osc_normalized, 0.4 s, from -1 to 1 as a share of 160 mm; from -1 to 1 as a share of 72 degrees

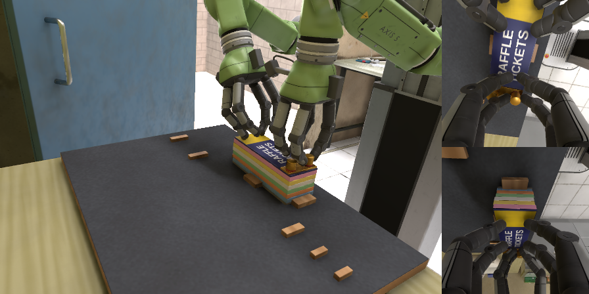R 470 8 999, -3 51 -86, -100 -6 0, 24, tips 18 -20 147, 18 20 147, -18 20 147, -18 -20 147. L 457 107 995, 0 0 -100, -99 -17 0, 3, tips 18 9 147, 18 -11 147, -18 -13 147, -18 15 148. Base. Camera 838 465 1235, -48 -76 -43, -86 51 6

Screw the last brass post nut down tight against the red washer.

[0.002, 0.000, -0.001, 0.000, 0.000, 0.000, 0.55, 0.000, 0.000, 0.000, 0.000, 0.000, 0.000, 0.000, 0.000, 0.000, 0.000, 0.000, 0.000, 0.021, 0.006, -0.004, 0.000, 0.001, 0.143, 1.00, 0.000, -0.027, -0.017, 0.000, 0.035, -0.017, 0.000, 0.041, -0.015, 0.000, -0.041, -0.016, 0.000, 0.000, 0.000]
